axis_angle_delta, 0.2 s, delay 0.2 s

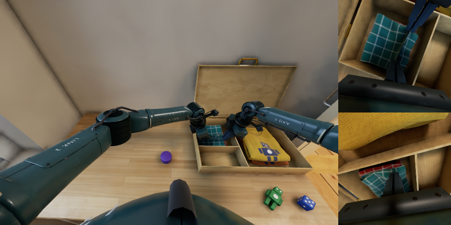R 526 -254 793, 3 23 -97, -100 0 -3, 3. L 527 -144 793, 14 -35 -92, -98 -20 -7, 2. Base. Head 4 42. Camera 113 6 1321, 74 5 -67, 7 -100 0

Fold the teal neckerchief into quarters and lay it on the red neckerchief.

right position: -0.4 -0.2 -0.5; rotation: -0.99 -0.07 -0.16 0.3; gripper: 1.4
left position: -0.4 0.0 -0.4; rotation: 0.15 0.97 0.21 0.2; gripper: 1.7
base: 0.0 0.0 0.0
head: -0.1 0.0
